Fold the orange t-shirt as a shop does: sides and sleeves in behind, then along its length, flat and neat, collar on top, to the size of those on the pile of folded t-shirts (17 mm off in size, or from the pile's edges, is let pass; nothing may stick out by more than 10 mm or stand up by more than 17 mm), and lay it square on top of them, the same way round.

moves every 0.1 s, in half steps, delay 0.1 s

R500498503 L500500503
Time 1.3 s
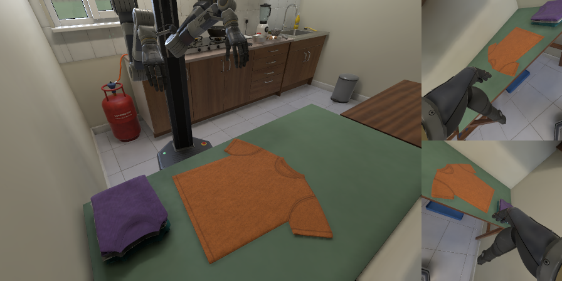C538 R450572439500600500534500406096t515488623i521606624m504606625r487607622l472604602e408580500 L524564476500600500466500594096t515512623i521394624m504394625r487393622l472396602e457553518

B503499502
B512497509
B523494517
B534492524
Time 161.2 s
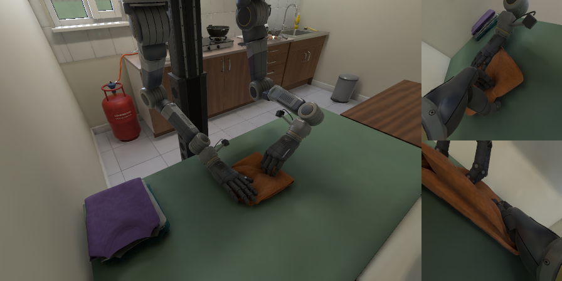C538 R522651362531588463556452432030t556604574i527644597m505653602r483645597l460623585e438589445 L556635381493600495584509554041t515481624i521425625m504425625r488425622l472422610e558592465

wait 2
Rt501499501 Lr499500499
hold
Lm499500499
hold
Rt501500500
Lr500500501
hold
Rt502499500
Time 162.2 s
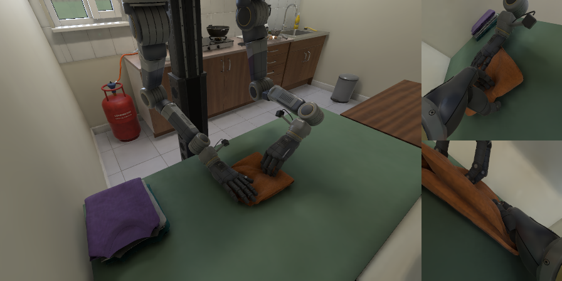C538 R522651362531588463556452432030t556604575i527643597m505653602r483645597l460623585e438589445 L556635381493600495584509554041t515481624i521425625m504425625r487425622l472422610e558592465

Lr501500500
Rt501500500
Lm501500501
Rt499500500 Lt500498500r500505500l500505500
Rt501500500 L497502500499500501500t500492499i500503500m500502500l500506500
Rt499500500 L496502499t500499500i501500500m500501500r500503500l501503500
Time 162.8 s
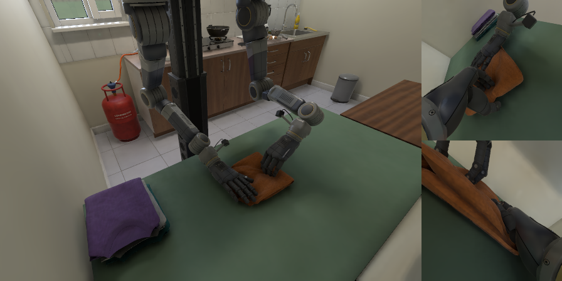C538 R522651362531588463556452432030t557603574i527643597m505653602r483645597l460623585e437589445 L556635381493600495584509554041t515481624i521425625m504425625r488426622l472424610e558592465

L496502499t500495500i500503500m500502500r500503500l501503500
Rt497501500 L496502499499500501500t501489498i500507499m500504499r500503500
L496502499t502481495i500511498m500506499r500503500l500503500
L496502499500500503500t501483495i500510498m500506499r500504500l500503500
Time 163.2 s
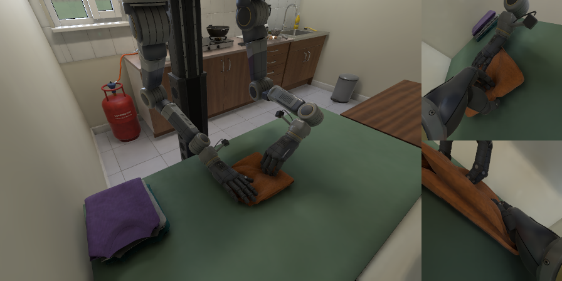C538 R522651362531588463556452432030t557603574i527643597m505653602r483645597l460623585e437589445 L556635380491599494584510553029t515474624i521429625m504428625r488430622l473429610e558592465

Rt500500501 Li500507499m500506500r500504500l500504500
Rt501500500 L497500500499500501500t500495499m500505500r500504500l500504499
L497500500499500501500t500497500i500504500m500505500r500504500l500504499
L499502499499500501500t500496499i500504499m500505499r500504500l500503500
